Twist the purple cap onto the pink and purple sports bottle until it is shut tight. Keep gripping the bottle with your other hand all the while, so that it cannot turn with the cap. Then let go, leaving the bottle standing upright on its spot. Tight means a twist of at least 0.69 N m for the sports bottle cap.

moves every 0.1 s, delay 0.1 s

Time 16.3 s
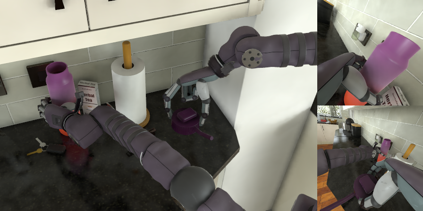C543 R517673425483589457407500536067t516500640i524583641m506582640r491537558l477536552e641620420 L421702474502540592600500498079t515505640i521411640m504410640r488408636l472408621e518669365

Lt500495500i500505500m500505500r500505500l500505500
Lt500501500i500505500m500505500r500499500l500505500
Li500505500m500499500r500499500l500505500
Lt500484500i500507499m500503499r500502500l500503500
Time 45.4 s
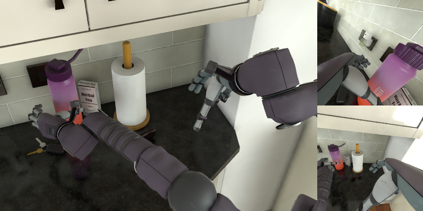C543 R521645407454589502504500600114t515475637i524609640m506610641r491532570l478531562e636616403 L420698458501542591600502498114t515525637i521390640m504390640r487390636l472389618e516659354

L501486451
L501490467
hold
hold
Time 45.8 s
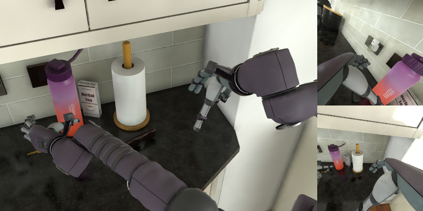C543 R521645407454589502504500600114t515475637i524609640m506610641r491532570l478531562e636616403 L419694444502542591600502497114t515525637i521390640m504390640r487390636l472389618e514650338

hold
hold
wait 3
L501498499
hold
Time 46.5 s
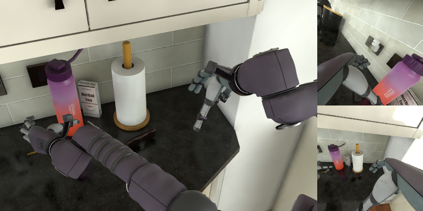C543 R521645407454589502504500600114t515475637i524609640m506610641r491532570l478531562e636616403 L419694443502542591600502497114t515525637i521390640m504390640r487390636l472389618e514650337

hold
hold
L501499500
hold
